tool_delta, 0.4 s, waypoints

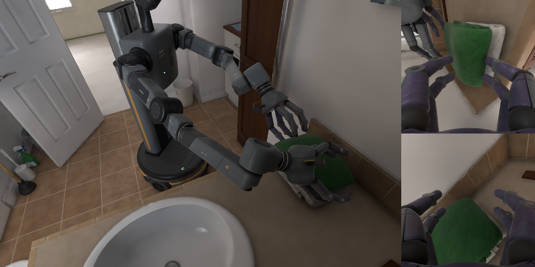R 356 546 376, 92 40 -1, -22 48 -85, 110, tips 22 -65 176, 22 64 176, -22 69 175, -22 -64 176. L 292 560 578, 40 54 -74, -19 84 51, 67, tips 22 45 176, 22 -41 176, -22 -40 176, -22 43 176. Camera 675, -6 68 74, 100 9 0

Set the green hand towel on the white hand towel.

R514492487500500500509t500495500i500505500m500501500r500495500 L499499487500500500513t501505500i500492500m500491500r500507500
